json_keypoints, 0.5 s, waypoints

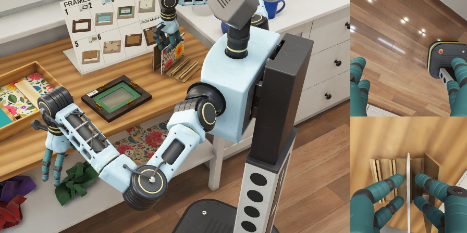R 445 -339 129, 0 0 -100, 99 -13 0, 14, tips 19 -14 131, 19 16 131, -19 15 131, -19 -15 131. L 350 469 269, 0 0 -100, 0 -100 0, 112, tips 19 66 131, 19 -66 131, -19 -66 131, -19 66 131. Base. Camera -332 1241 1371, 31 -67 -68, -89 -45 3
{"right": {"points": [445.2, -339.3, 249.5, 428.0, -336.7, 129.6, 461.7, -341.3, 129.4], "thumb": [18.6, -13.7, 131.4], "index": [18.6, 16.4, 131.2], "middle": [-18.6, 15.3, 131.4], "ring": [-18.6, -14.8, 131.4]}, "left": {"points": [350.7, 469.3, 389.5, 350.4, 403.3, 269.5, 350.5, 535.0, 269.4], "thumb": [18.6, 66.1, 131.1], "index": [18.6, -66.1, 131.0], "middle": [-18.6, -66.1, 131.0], "ring": [-18.6, 66.1, 131.0]}, "base": [0.0, 0.0, 0.000]}

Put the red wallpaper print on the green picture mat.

{"right": {"points": [445.2, -339.8, 246.6, 434.9, -338.3, 126.6, 454.7, -341.0, 126.6], "thumb": [18.5, -6.9, 131.6], "index": [18.6, 6.7, 131.2], "middle": [-18.6, 9.1, 131.6], "ring": [-18.6, -4.1, 131.5]}, "left": {"points": [350.5, 469.3, 389.5, 350.3, 403.3, 269.5, 350.3, 535.0, 269.4]}, "base": [-0.1, 0.2, 0.001]}
